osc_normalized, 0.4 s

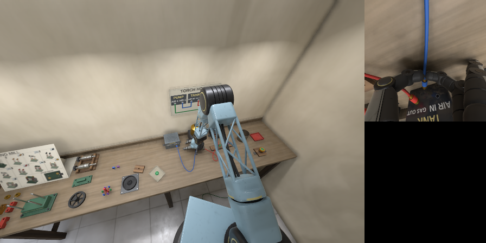R 670 268 814, 24 7 -97, -5 100 6, 0, tips 0 -14 158, 30 108 170, 0 9 160, -30 101 173. Base. Head 15 45. Camera 19 225 1814, 68 19 -71, 26 -96 0

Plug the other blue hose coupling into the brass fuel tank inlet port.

[-0.079, -0.008, 0.090, -0.019, 0.089, 0.313, 1.00, 0.000, 0.000, 0.000, 0.000, 0.000, 0.000, 0.000, 0.000, 0.000, 0.000, -0.029, 0.009, 0.000, 0.000, 0.000, 0.000, 0.000]
